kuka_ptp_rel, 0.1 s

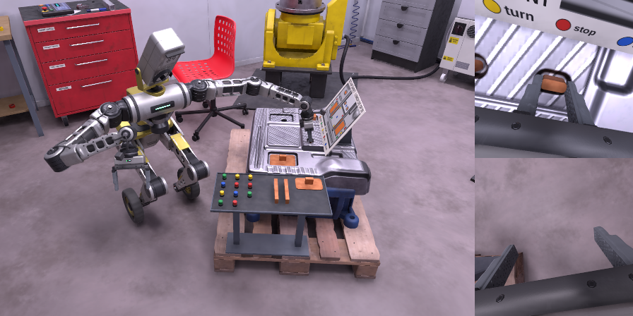R joints 64 64 -53 135 63 -109 89, 388 -283 613, 39 -23 -89, -50 -87 0, 110. L joints 71 79 -83 48 91 -67 19, 385 708 483, 14 16 -98, 76 -65 0, 33. Torso joints 12. Base. Camera 1522 -571 1505, -67 47 -57, 58 82 -1

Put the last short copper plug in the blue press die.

R: PTP_REL {A1 -0.05, A2 0.05, A3 -0.01, A4 0.02, A5 -0.03, A6 0.07, A7 0.00}
L: PTP_REL {A1 0.10, A2 0.08, A3 0.11, A4 0.13, A5 -0.15, A6 -0.15, A7 0.06}
L: GRIP(0.5)
